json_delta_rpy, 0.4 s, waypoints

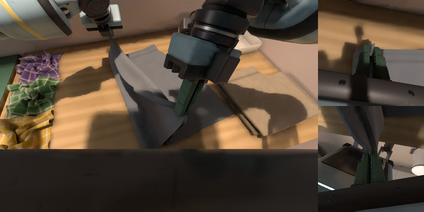R 311 -47 1000, -46 24 -86, 36 -83 -42, 4. L 672 192 935, 58 17 -80, 23 -97 -5, 7. Base. Head 0 62. Camera 202 0 1214, 47 0 -88, 0 -100 0

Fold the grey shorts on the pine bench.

{"right": {"position": {"x": 21.4, "y": -54.4, "z": -2.7}, "rotation": {"roll": 0.8, "pitch": -2.1, "yaw": -1.0}, "grip": 0.01}, "left": {"position": {"x": 17.8, "y": -39.5, "z": -0.2}, "rotation": {"roll": 1.5, "pitch": 0.0, "yaw": 0.1}, "grip": 0.04}, "base": {"forward": -0.1, "left": 0.0, "turn_left": 0.0}}
